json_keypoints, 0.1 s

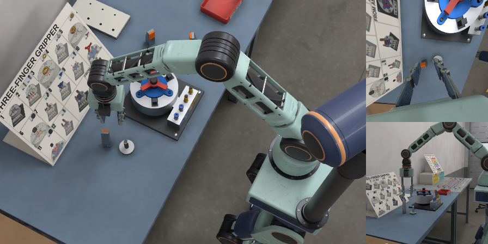R 571 121 144, 1 0 -100, -93 -37 -1, 42. Base. Camera 49 682 1849, 17 -35 -92, -89 -47 1
{"arm": {"points": [570.5, 121.0, 264.3, 600.4, 132.6, 144.5, 542.3, 109.5, 144.1]}, "base": [0.0, 0.0, 0.000]}

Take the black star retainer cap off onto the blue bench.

{"arm": {"points": [557.6, 76.6, 282.9, 587.7, 87.1, 162.8, 527.0, 65.3, 163.0]}, "base": [-0.1, 0.2, 0.000]}
